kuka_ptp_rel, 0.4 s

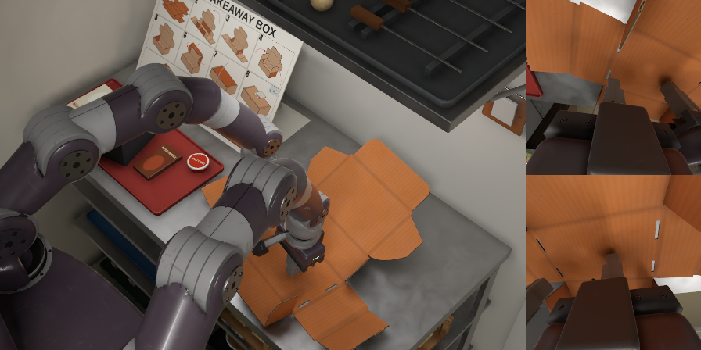R joints -17 53 29 67 13 29 15, 506 -32 22, 2 12 -99, -17 -98 -12, 0. L joints -11 54 20 68 2 43 10, 515 94 59, -10 0 -99, -1 -100 0, 0. Torso joints 810. Base. Camera -163 -623 1311, 46 47 -75, 71 -70 0

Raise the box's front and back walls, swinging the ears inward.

R: PTP_REL {A1 -0.08, A2 5.13, A3 -8.45, A4 5.68, A5 1.03, A6 -2.25, A7 -1.08}
L: PTP_REL {A1 0.63, A2 -23.52, A3 15.82, A4 14.25, A5 -1.27, A6 -13.30, A7 -5.80}
SET_torso({t1 -4.1})
